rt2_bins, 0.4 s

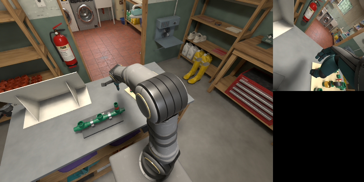R 503 3 990, 0 0 -100, 97 -24 0, 37, tips 12 15 104, 20 64 105, 6 64 105. Base. Camera 9 124 1511, 58 -30 -75, -46 -89 0

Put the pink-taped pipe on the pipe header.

0 153 70 96 128 128 169 139 128 128 128 128 128 128 128 128 128 128 128 128
